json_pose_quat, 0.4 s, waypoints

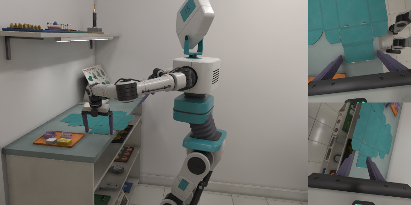R 489 -144 85, 42 50 -76, 72 33 61, 50. L 485 293 15, 8 -30 -95, -96 -27 0, 128. Base. Camera -356 1538 547, 38 -90 -24, -92 -40 4
{"right": {"position": [0.489, -0.144, 0.085], "rotation": [0.061, 0.466, 0.814, 0.340], "gripper": 0.050}, "left": {"position": [0.485, 0.293, 0.015], "rotation": [0.096, 0.786, -0.597, 0.126], "gripper": 0.128}, "base": [0.000, 0.000, 0.000]}

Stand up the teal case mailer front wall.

{"right": {"position": [0.485, -0.131, 0.082], "rotation": [0.062, 0.468, 0.812, 0.344]}, "left": {"position": [0.488, 0.282, 0.027], "rotation": [0.096, 0.786, -0.598, 0.125]}}
